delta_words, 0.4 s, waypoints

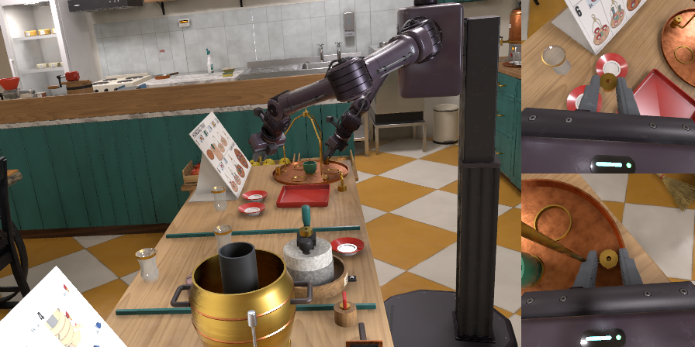R 227 614 2089, -48 78 39, 64 1 77, 29. L -47 460 1641, -33 71 62, 88 0 47, 22. Base. Camera 651, -3 30 95, 100 10 0

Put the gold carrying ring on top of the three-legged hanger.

R right 16 up 25 near 14 ccw 1 L right 0 close 9 B500500500
